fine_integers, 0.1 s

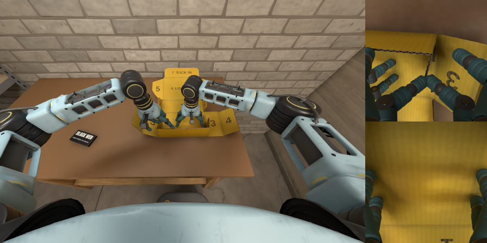R 479 -36 887, 0 0 -100, -2 100 0, 112, tips 18 -65 132, 19 65 132, -19 65 132, -19 -64 132. L 422 110 948, 0 -17 -99, -2 99 -17, 87, tips 19 37 131, 19 -66 131, -19 -5 128, -19 6 130. Base. Head 0 55. Camera 122 0 1402, 57 0 -82, 0 -100 0
47892,-3636,88683,367,-31378,29,11170,1824,-6492,13195,1857,6462,13172,-1857,6536,13199,-1857,-6422,13187,42175,10971,94849,-327,31291,-2675,8687,1858,3721,13066,1857,-6585,13123,-1857,-458,12791,-1857,570,13041,0,0,0,-20,9627

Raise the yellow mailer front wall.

47960,-3503,94493,414,-31356,59,10665,1850,-6184,13304,1857,6162,13272,-1857,6090,13321,-1857,-5950,13360,42467,11011,94355,-305,31314,-2640,8647,1858,3703,13065,1857,-6580,13128,-1857,-134,12761,-1857,570,12941,-5,-4,0,-45,9616
